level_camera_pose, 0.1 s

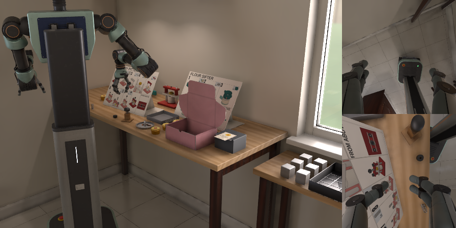R -324 645 2353, 2 100 -2, -78 0 -62, 44, tips 0 -31 145, 12 30 146, -12 30 146. L -901 637 2328, 0 100 0, 95 0 31, 126, tips 0 75 145, 12 -74 147, -12 -74 147. Base. Camera 796, 0 32 95, 100 1 0
R419661838502600498422500438044t500500500i500500500m500500500 L275659832500600500595500531126t500500500i500500500m500500500 B500500500

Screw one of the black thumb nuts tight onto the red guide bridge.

R416671829501600499421501438044
